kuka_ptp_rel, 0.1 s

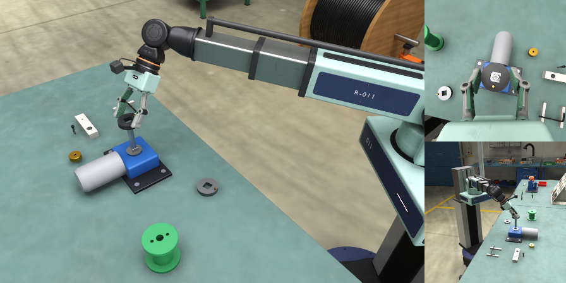R joints 20 96 105 127 35 -81 111, 791 -130 172, 41 45 -79, 74 -67 0, 57. Torso joints 655. Base. Camera 602 641 755, -3 -75 -66, -100 5 0

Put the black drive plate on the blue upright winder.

PTP_REL {A1 0.15, A2 -0.97, A3 0.4, A4 0.4, A5 0.24, A6 0.38, A7 -1.11}
GRIP(47.5)
